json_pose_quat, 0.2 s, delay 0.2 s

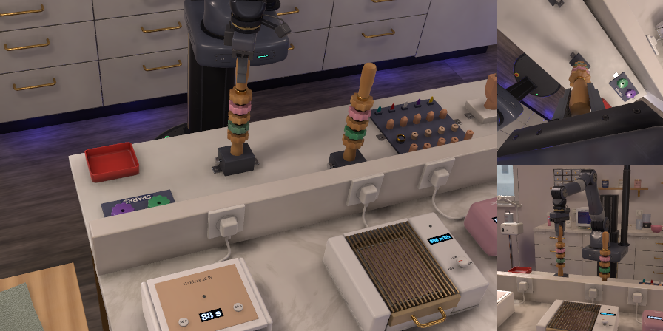R 564 -70 291, 0 -1 -100, 95 -30 0, 30. Camera 1756 -376 1138, -71 20 -68, 21 97 7
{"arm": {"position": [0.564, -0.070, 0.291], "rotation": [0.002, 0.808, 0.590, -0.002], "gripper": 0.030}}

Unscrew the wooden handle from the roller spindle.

{"arm": {"position": [0.564, -0.071, 0.292], "rotation": [-0.002, 0.471, 0.882, -0.003], "gripper": 0.001}}
